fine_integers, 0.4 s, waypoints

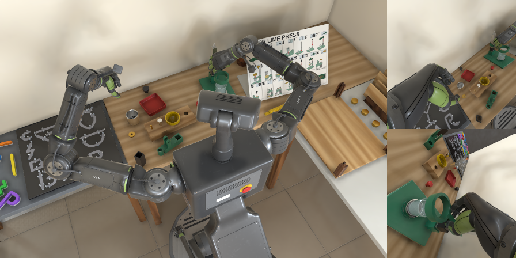R 554 -259 148, 45 -1 -89, 2 100 0, 12, tips 15 31 124, 21 59 125, 4 58 125, -12 54 122, -28 55 109. L 398 225 411, -6 -25 -97, -96 26 -1, 35, tips 16 -21 125, 21 -72 125, 5 -72 125, -13 -72 122, -27 -75 109. Base. Camera -429 274 1309, 52 -21 -83, -41 -91 -3
55431,-25874,14843,294,26714,-79,1226,1537,3108,12411,2135,5855,12544,374,5814,12498,-1249,5388,12159,-2809,5478,10918,39824,22480,41143,17765,-23314,2403,3539,1560,-2137,12465,2090,-7189,12514,453,-7165,12544,-1278,-7198,12151,-2740,-7476,10871,0,0,0

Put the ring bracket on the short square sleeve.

55447,-25830,12912,274,26706,-44,0,1394,5767,11391,2034,4420,11953,489,5044,12133,-1161,5051,12007,-2801,5474,10920,39839,22482,41141,17756,-23304,2418,3594,1553,-2148,12465,2095,-7275,12528,450,-7175,12548,-1272,-7179,12192,-2731,-7482,10868,2,-9,2
